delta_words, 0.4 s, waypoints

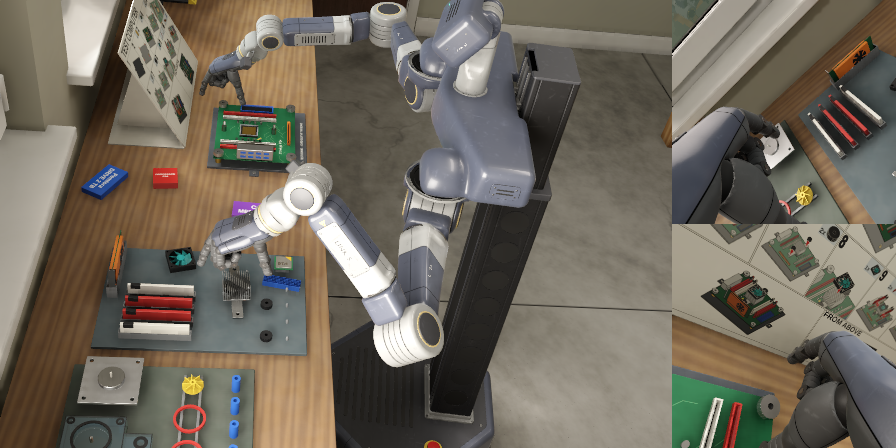R -165 1234 1873, 0 100 0, -97 0 23, 68, tips 15 -9 124, 15 104 124, 6 44 74, -10 40 66, -22 39 59. L -64 1042 1049, -1 100 -1, 100 1 -8, 72, tips 15 13 123, 15 -106 123, 6 -43 74, -10 -40 66, -21 -39 59. Base. Camera 1293, 7 66 75, 99 -11 0

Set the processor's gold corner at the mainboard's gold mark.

R right 1 up 8 near 1 tipaway 0 open 2t500501500i500495500m500500500r500500500l501500500 L right 0 open 1t500500500i500499500m500500500r500500500l501500499 B500500500
